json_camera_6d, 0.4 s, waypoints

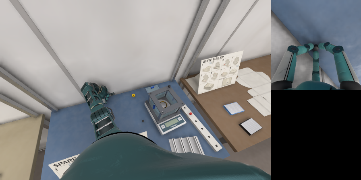R -254 84 884, 0 59 81, -67 60 -44, 19, tips 0 -17 152, 15 9 152, -16 9 152. Base. Camera 781, 0 -59 -81
{"arm": {"position": [-0.254, 0.084, 0.884], "rotation": [0.743, 0.543, -0.391, -0.670, 0.601, -0.437], "gripper": 0.019, "thumb": [0.000, -0.017, 0.152], "index": [0.015, 0.009, 0.152], "middle": [-0.016, 0.009, 0.152]}, "base": [0.000, 0.000, 0.000]}

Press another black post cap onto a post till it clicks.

{"arm": {"position": [-0.254, 0.085, 0.885], "rotation": [0.742, 0.540, -0.397, -0.671, 0.596, -0.442], "gripper": 0.000, "thumb": [0.000, -0.012, 0.151], "index": [0.009, 0.005, 0.150], "middle": [-0.009, 0.006, 0.150]}, "base": [0.000, 0.000, 0.000]}
